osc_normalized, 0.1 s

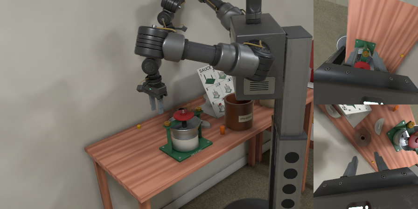R 430 -283 1184, -8 -3 -100, -35 94 0, 48. L 466 132 1076, 0 0 -100, 71 -70 0, 44. Base. Camera 218 1382 1707, 17 -89 -43, -98 -14 -11

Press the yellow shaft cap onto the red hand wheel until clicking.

[0.068, 0.044, -0.070, -0.007, 0.007, 0.113, 0.12, 0.089, 0.103, -0.024, -0.001, 0.003, -0.001, 0.21, 0.000, 0.000, 0.000]
